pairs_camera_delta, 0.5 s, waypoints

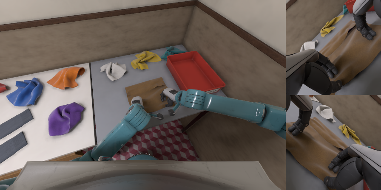R 125 41 614, -6 53 85, -37 -80 47, 22, tips 16 29 124, 21 66 125, 4 67 125. L -18 81 590, 4 50 86, 21 84 -50, 17, tips 16 -32 123, 21 -64 124, 4 -64 125. Base. Head 0 57. Camera 554, 0 -54 -84

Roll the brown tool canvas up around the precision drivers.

R: position x=+1 y=+2 z=+2 rotation rx=+0.0 ry=+0.1 rz=+0.0 grip=-12 thumb thumb_x=+0 thumb_y=+7 thumb_z=-2 index index_x=+0 index_y=-7 index_z=-2 middle middle_x=+0 middle_y=-4 middle_z=-2 | L: position x=+0 y=+0 z=+2 rotation rx=+1.0 ry=+0.1 rz=+0.0 grip=-4 thumb thumb_x=+0 thumb_y=-3 thumb_z=+0 index index_x=+0 index_y=+2 index_z=+0 middle middle_x=+0 middle_y=+2 middle_z=+0 | base forward=+0 left=+0 turn_left=+0.0
